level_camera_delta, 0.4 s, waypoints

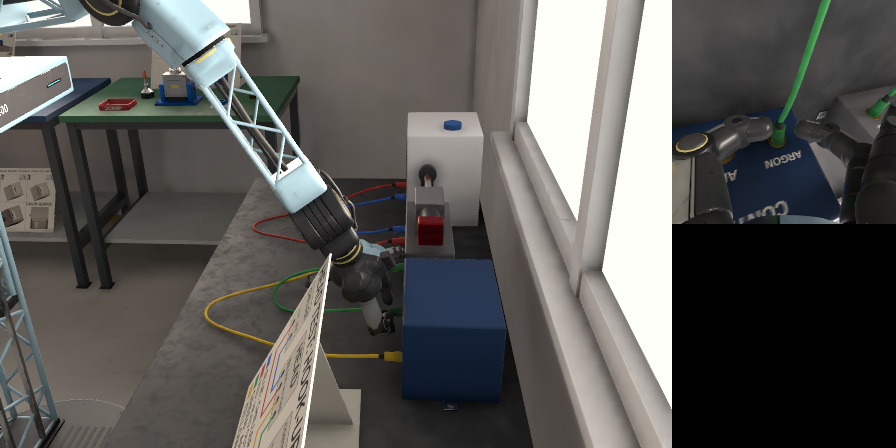R 75 696 1060, 42 86 30, 5 -35 93, 23, tips 0 -25 158, 30 122 160, 0 22 160, -30 125 156. Camera 749, -2 43 90, 100 4 0

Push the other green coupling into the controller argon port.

R477439497500500500525t500488501i500503497m500512500r500500500
